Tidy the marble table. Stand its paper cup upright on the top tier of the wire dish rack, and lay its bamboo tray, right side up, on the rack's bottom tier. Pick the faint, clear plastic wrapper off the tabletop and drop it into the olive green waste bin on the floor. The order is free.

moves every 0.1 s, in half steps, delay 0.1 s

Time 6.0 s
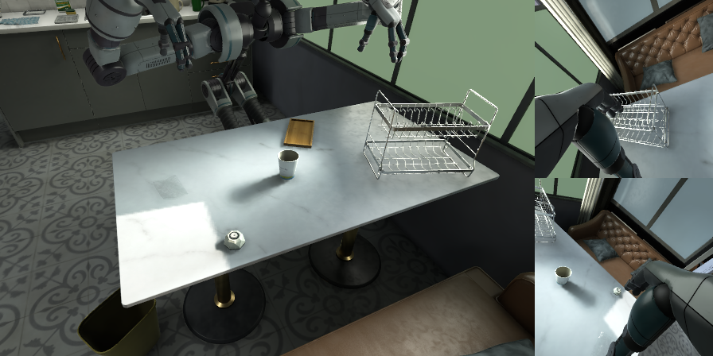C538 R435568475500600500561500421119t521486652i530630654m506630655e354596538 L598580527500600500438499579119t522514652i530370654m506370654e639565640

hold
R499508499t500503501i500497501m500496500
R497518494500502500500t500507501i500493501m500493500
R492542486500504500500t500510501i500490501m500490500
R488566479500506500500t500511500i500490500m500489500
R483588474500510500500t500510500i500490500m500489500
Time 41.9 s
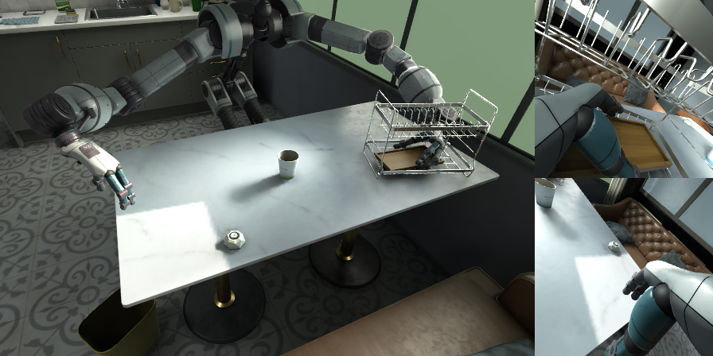C538 R393644416500600500585500447098t521499653i530617655m506617655e366623532 L635660489413542476478511597119t522514652i530373654m506369655e631601620

Lt499501499
L499500499
hold
L499498499
L500498497t499500500
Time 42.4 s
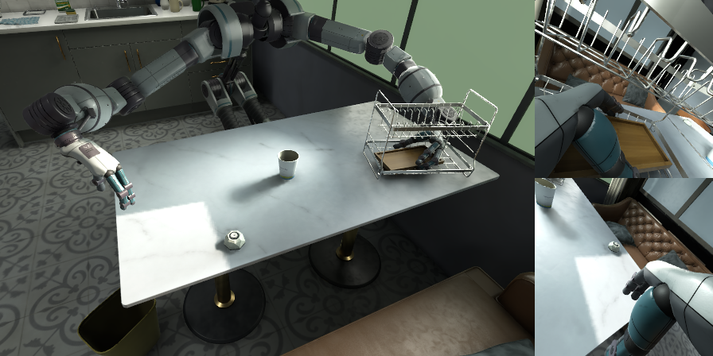C538 R393644416500600500585500447098t521499653i530617655m506617655e366623532 L635660489413542476478511597119t522514651i530373654m506369655e631601620

L500498497
L499498499
Lt500499501
hold
hold
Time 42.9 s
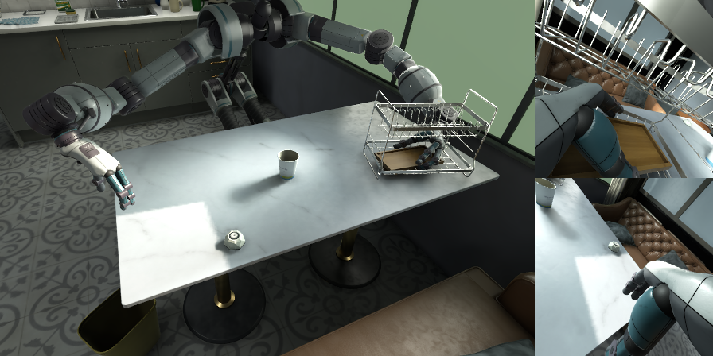C538 R393644416500600500585500447098t521499653i530617655m506617655e366623532 L635659488413542476478511597119t521514651i530373654m506369655e630601619

hold
R510498504 L499492499
R524496510 L500482500500500503500
R548494521500498500500 L503472506500496506500
R567492529500496500500 L505474514498490510500
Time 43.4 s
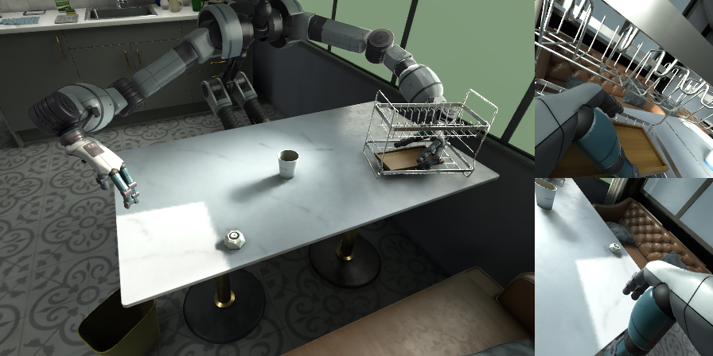C538 R396644417499600500585500447098t521499653i530617655m506617655e366624533 L635657488412541475478511597119t521513652i530373654m506369655e631600620

R586488537500496500500 L508476526500486514500
R594488540500496500500 L509480536500486517500
R598488541501496499500 L504486544500492508500e529478561
R598488541501496499500 L498498552
R597488540500496497500 L496498557501502496500
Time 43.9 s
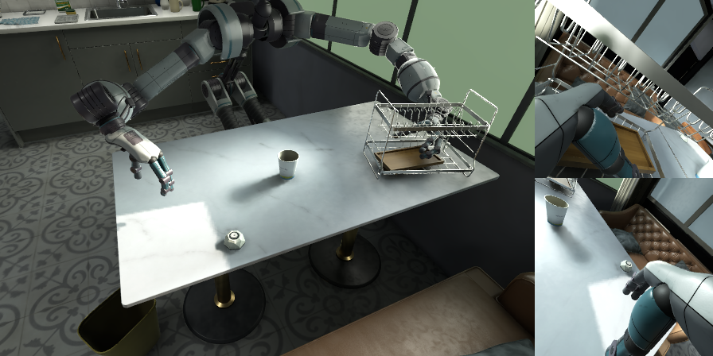C538 R421641427499600500586501450098t521499653i530617655m506617655e367630535 L636651496412532467467508594119t521513652i530373654m506369655e638595634

R598488541500496497500 L496500562503504494500
R598486541501496499500 L496488573502506493500
R598488541501496499500 L494484586500506492500
R598488541501496499500 L494478595499508493500
R597486540500496497500 L493478599500510494500
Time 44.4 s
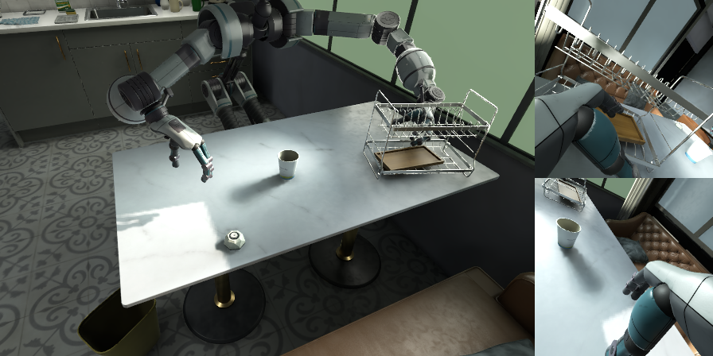C538 R445638437499600500588501452098t521499653i530617655m506617655e370632533 L635650514412537469470509595119t521513652i530373654m506369655e645588653

R597488540500496497500 L494478592500510494500e511468581
R597488540501494499500 L494480583499508496500e507470571
R598488541 L496486562500506497500
R598486541500496497500 L499492537500504497500
R597490540499496499500e553520474 L501498516
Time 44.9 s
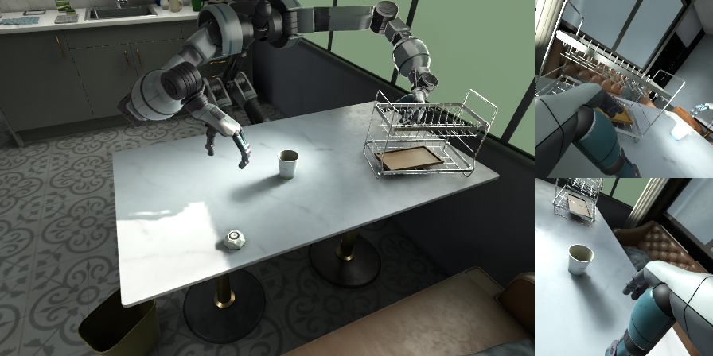C538 R473634449499600500590501456098t521499653i530617655m506617655e377633527 L633645537413541474476511597119t521513652i530373654m506369655e648580674

R598490538499496499500 L499500504
R598488538501496499500
R597488540501496499500
R598486541500496497500
R598488541499496499500
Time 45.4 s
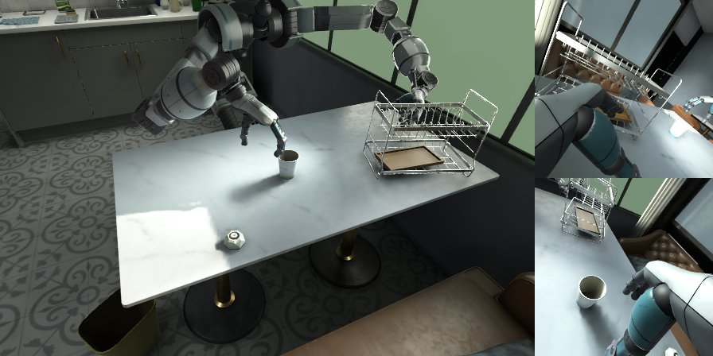C538 R500631460499600500591501459098t521499653i530617655m506617655e394637519 L632645539413542475477511597119t521513652i530373654m506369655e648580675

R594496540500496500500
R589508537501496499500
R563534528500496497500
R534556515
R511554506
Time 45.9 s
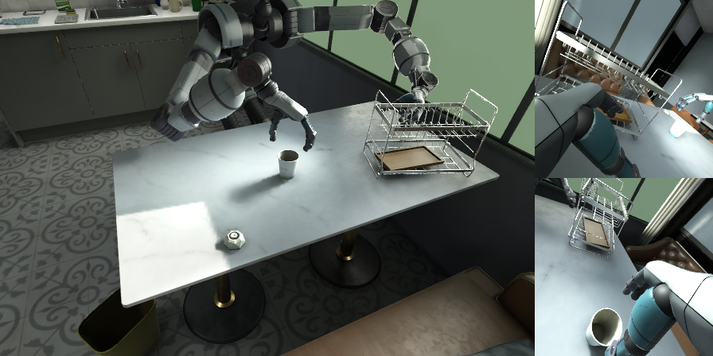C538 R522635469499600500593501462098t521499653i530617655m506617655e411641514 L633645539413542475477511597119t521513652i530373654m506369655e648580675

R500536500
R499516499
R500504500
hold
L500500500
R499502501t500502500m500498500
R499512504t500503500i500497500m500497500
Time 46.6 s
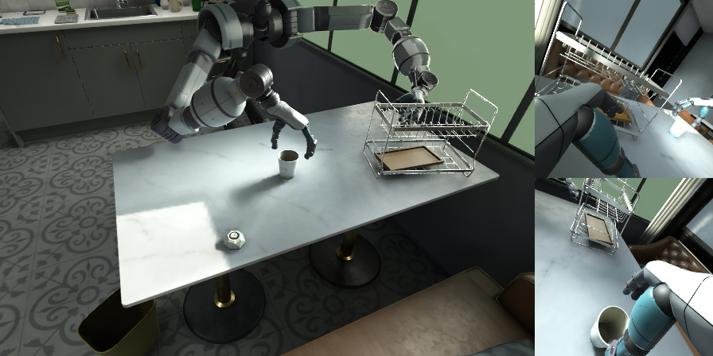C538 R522641470500600500593500462098t521499653i530617655m506617655e410645516 L632645539413542475477511597119t521513652i530373654m506369655e648580675

R497522506i500499500m500499500
R497536506i500501500m500499500
R497544506t500504500i500499500m500496500
R499542504t500505500i500495500m500495500
R500530503t500505500i500492500m500495500
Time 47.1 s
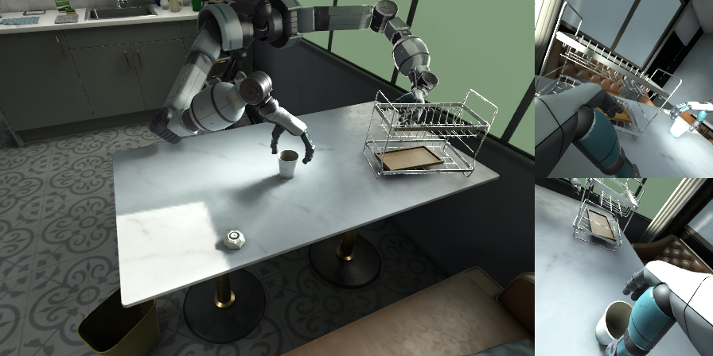C538 R522648471500600500593500462093t521502653i530617655m506614655e407648519 L633645539413542475477511597119t521513652i530373654m506369655e648580675

R500516500i500497500m500496500
R500504500t500502500i500497500
Rt500502500i500501500m500499500
Rt500503500i500499500
Rm500497500
Rt500505500i500497500m500495500
Rm500495500
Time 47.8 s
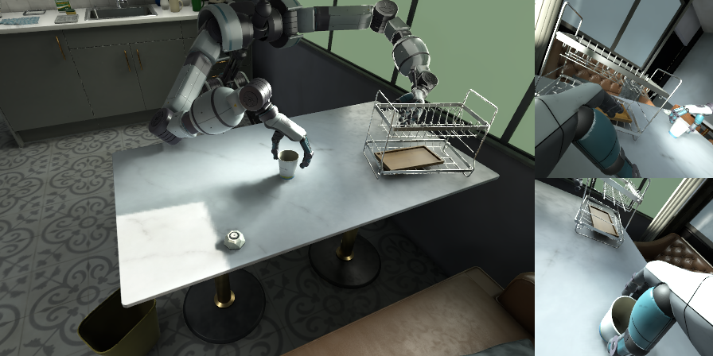C538 R522652471500600500593500462079t521509653i530610655m506608655e406650521 L633645539413542475477511597119t521513652i530373654m506369655e648580675

Rt500504500i500497500m500495500
Rt500504500i500497500m500495500
Rt500504500m500495500
Rt500504500i500497500m500495500
Rt500499500i500497500m500499500
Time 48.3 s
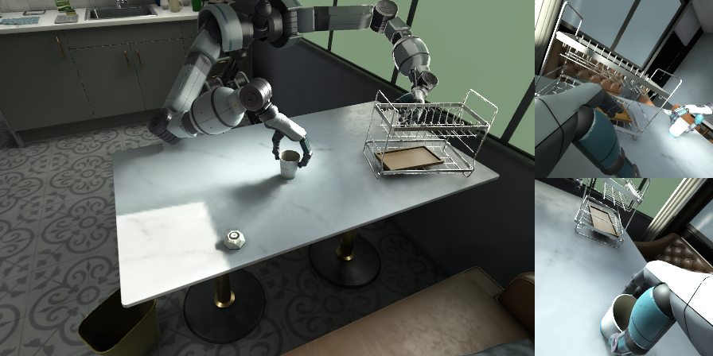C538 R522652471500600500593500462067t521515653i530605655m506600655e406650521 L633645539413542475477511597119t521513652i530373654m506369655e648580675

Ri500497500
Ri500496500
Ri500496500
Ri500496500
Ri500495500
Ri500495500
Ri500494500
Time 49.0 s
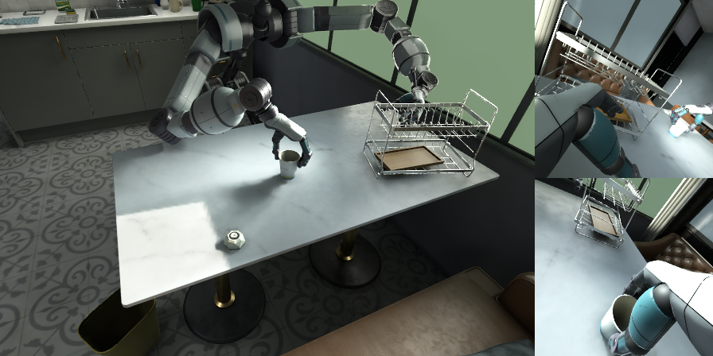C538 R522652471500600500593500462064t521514653i530597655m506599655e406650521 L633645539413542475477511597119t521513652i530373654m506369655e648580675

Rt500504500i500499500m500499500
Rt500506500i500499499m500498499
Rt500507500i500499499
Rt500505500i500497500m500498500
Ri500497500
hold
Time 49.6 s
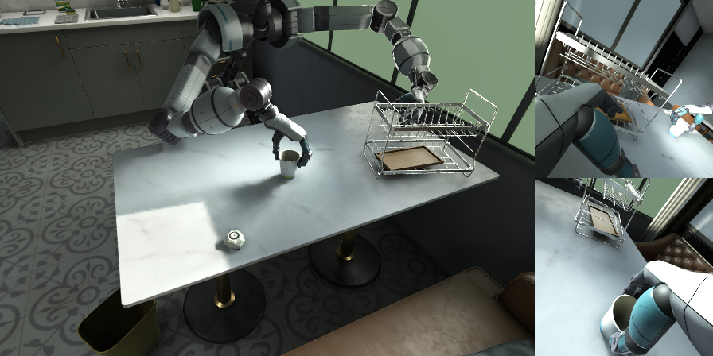C538 R522652471500600500593500462061t521516653i530596655m506598654e406650521 L633645539413542475477511597119t521513652i530373654m506369655e648580675

hold
R500488500
R503474500
R510454502
R520440503
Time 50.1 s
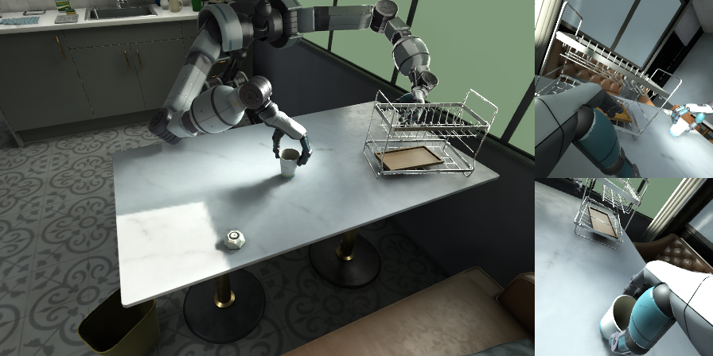C538 R522650471500600500593500462060t521516653i530596655m506597655e406649520 L633645539413542475477511597119t521513652i530373654m506369655e648580675

R541430505
R561428508
R572428511
R578430511t501504500i500496500m500498500
R579430513
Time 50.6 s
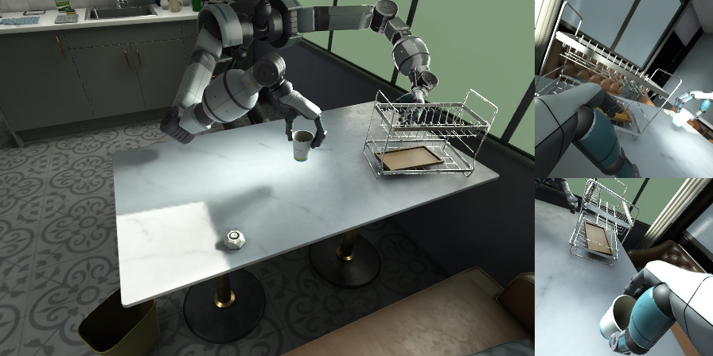C538 R534632473500600500593500462060t521516653i530596655m506597655e422642511 L632645539413542475477511597119t521513652i530373654m506369655e648580675

R579430513
R579430513
R580432511
R579432510
R578432511
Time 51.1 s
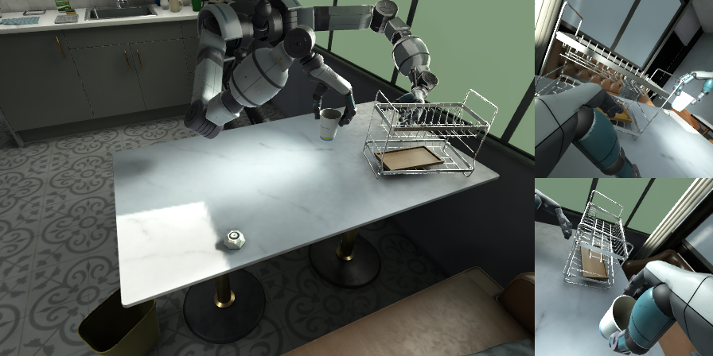C538 R555613476499600500593501462059t522516653i530594655m506596655e448632504 L633645539413542475477511597119t521513652i530373654m506369655e648580675

R578432511
R579432513
R579430513
R579432513
R579432513
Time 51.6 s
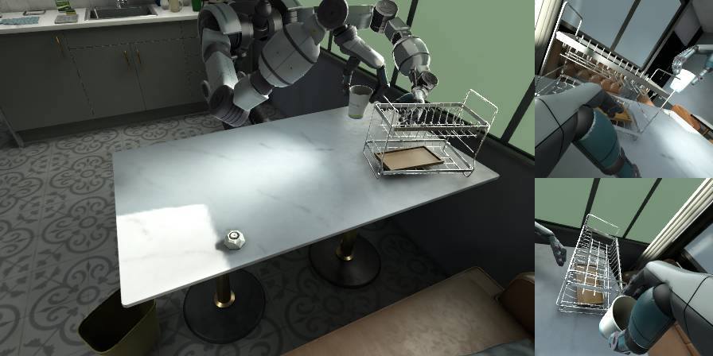C538 R577595479499600501593501462058t522516654i530594655m506596655e472617502 L633645539413542475477511597119t521513652i530373654m506369655e648580675

R579432513
R579432513
R580436511
R589456511
R596480513e560446525
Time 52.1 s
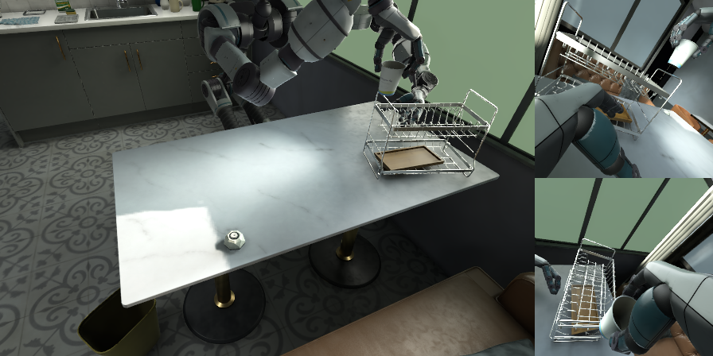C538 R598576482499600501593501462058t522517654i530594655m506596655e493599506 L633645539413542475477511597119t521513652i530373654m506369655e648580675

R593518513e541466519
R586548511e535494519
R578570508
R569578508
R548582506
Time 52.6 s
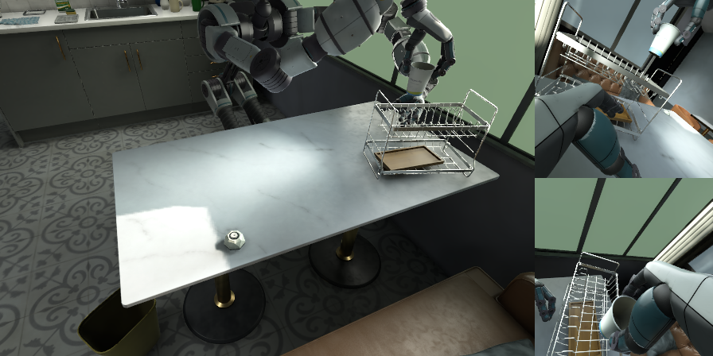C538 R620580486499600500593501462058t522517654i530594655m506596655e507592513 L633645539413542475477511597119t521513652i530373654m506369655e648580675

R527578505
R510560499
R501540499t500505499i500497499m500498499
R500518500 L500500500
hold
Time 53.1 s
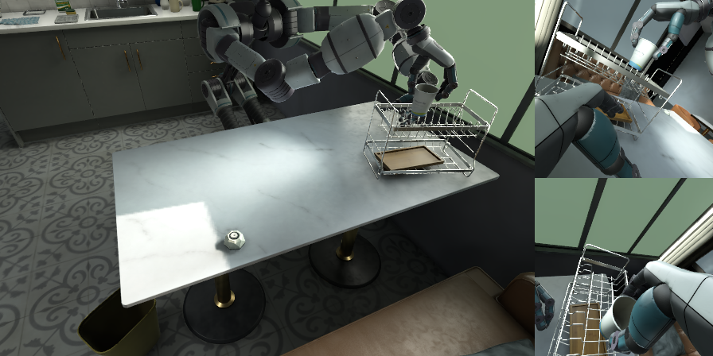C538 R629598487500600500593500462058t522517653i530594655m506596655e509601515 L633645539413542475477511597119t521513652i530373654m506369655e648580675

hold
hold
R497512500
R496528501
R494546500
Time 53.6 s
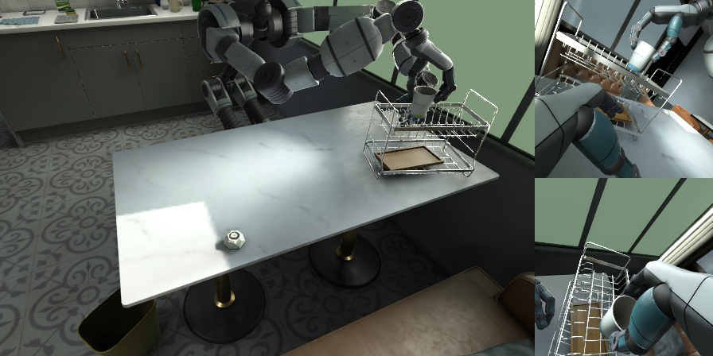C538 R629601487500600500593500462056t522518653i530594654m506595654e509603515 L633645539413542475477511597119t521513652i530373654m506369655e648580675

R494554500
R494546500
R497530500e487516496
R499518501
R499514501
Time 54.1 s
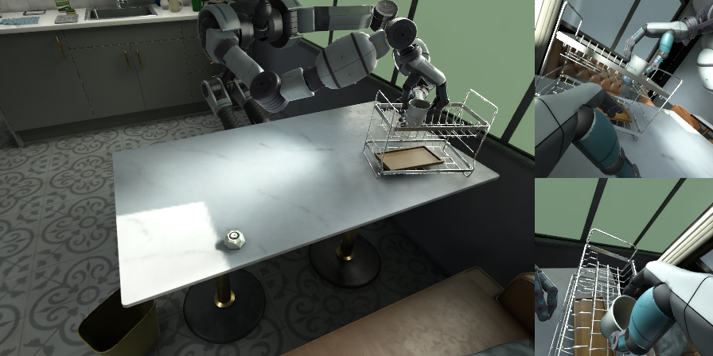C538 R628612487500600500593500462056t522518653i530594654m506595654e505611514 L633645539413542475477511597119t521513652i530373654m506369655e648580675

R500510500
hold
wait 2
Rt500503500i500498500
Rt500501500i500499500m500499500
Rt500499500i500501500m500501500
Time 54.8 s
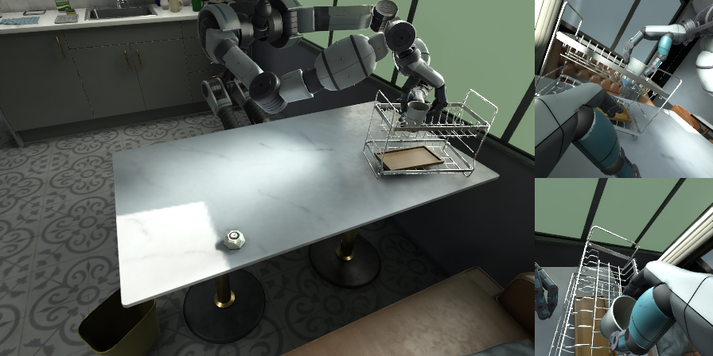C538 R628613487500600500593500462056t522518653i530594654m506595654e504612514 L633645539413542475477511597119t521513652i530373654m506369655e648580675

hold
Rt500499500i500501500m500502500
Rt500499500i500501500
Rt500497500i500503500m500503500
Rt500493500i500509500m500507500
Rt500491500i500511500m500510500
Rt500490500i500512500m500511500
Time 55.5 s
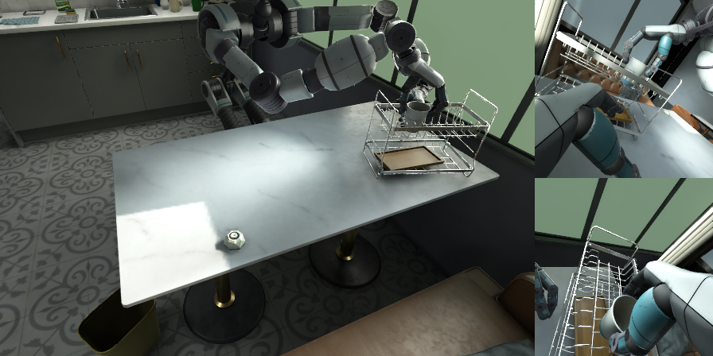C538 R628613487500600500593500462065t521513653i530599655m506600654e504612514 L633645539413542475477511597119t521513652i530373654m506369655e648580675

Rt500495500
hold
hold
hold
R500498500
R500488500
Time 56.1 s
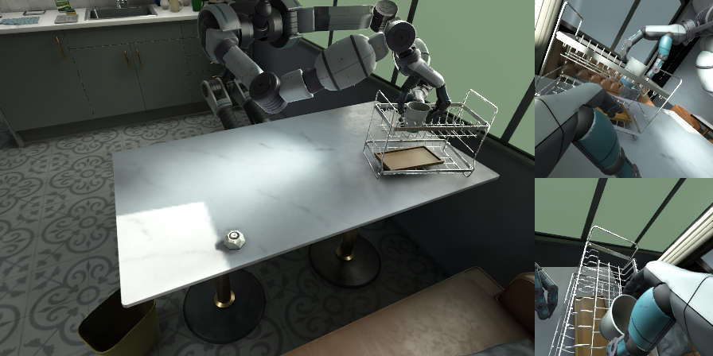C538 R628613487500600500593500462085t521505653i530611655m506610654e504612514 L633645539413542475477511597119t521513652i530373654m506369655e648580675

R500472500m500501500
R500446500t500496500i500504500m500504500
R499424501t500493500i500507500m500508500
R490406507
R479404512i500504500
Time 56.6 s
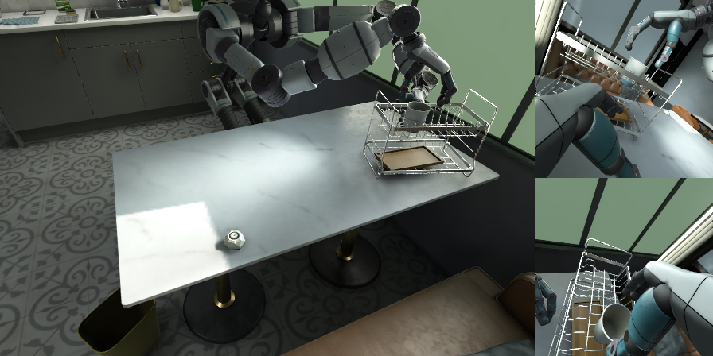C538 R627600487500600500593500462095t521500653i530616655m506616654e507605514 L633645539413542475477511597119t521513652i530373654m506369655e648580675

R461418521
R452438525e466468477
R459460521e462470475
R473474512e473474484
R489490505501498501500e487488493
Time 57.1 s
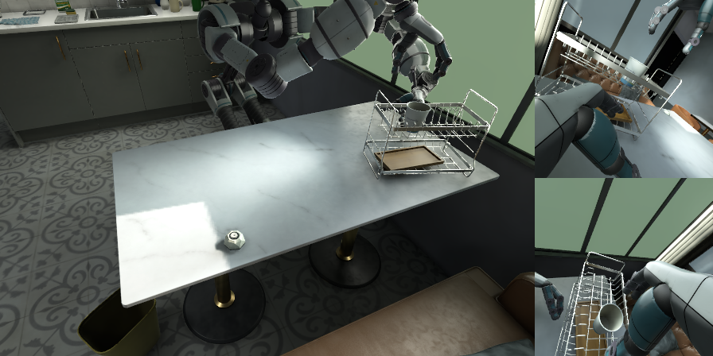C538 R618583492500600499593500462100t521498653i530618655m506618654e502595510 L633645539413542475477511597119t521513652i530373654m506369655e648580675

hold
hold
R500500500
hold
hold
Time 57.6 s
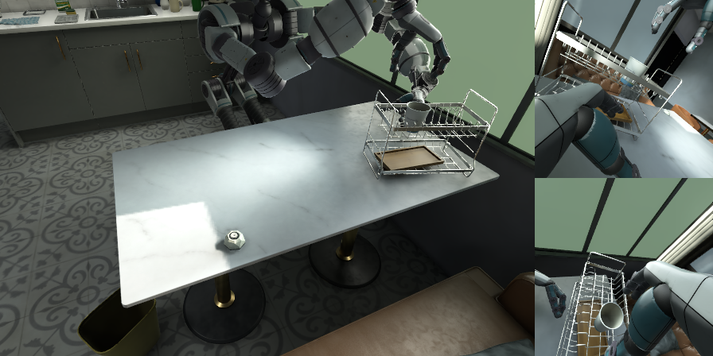C538 R617582493500600500593500463100t521498653i530618655m506618654e500593509 L633645539413542475477511597119t521513652i530373654m506369655e648580675

hold
hold
hold
hold
R500500500
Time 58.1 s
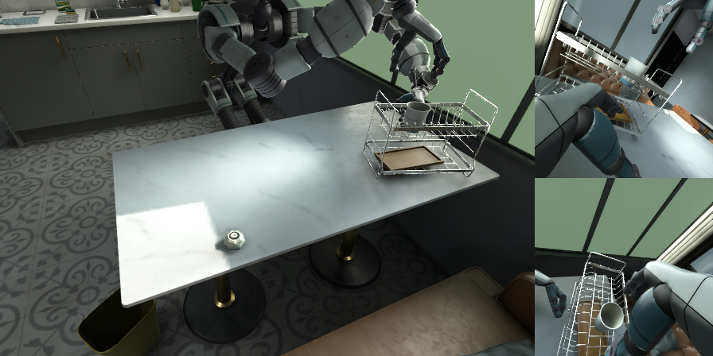C538 R617582493500600500593500463100t521498653i530618655m506618654e500594509 L633645539413542475477511597119t521513652i530373654m506369655e648580675

hold
hold
hold
hold
hold
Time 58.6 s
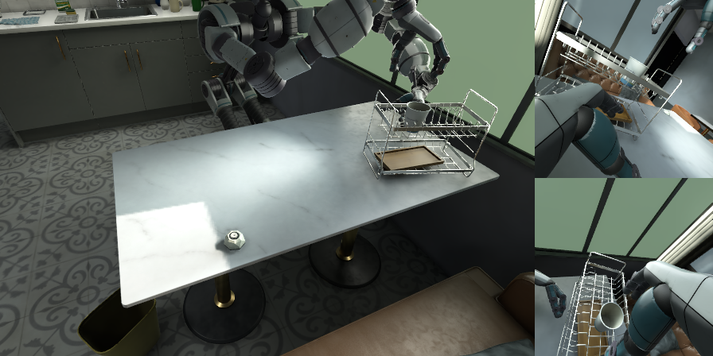C538 R617582493500600500593500463100t521498653i530618655m506618654e500594509 L633645539413542475477511597119t521513652i530373654m506369655e648580675

done
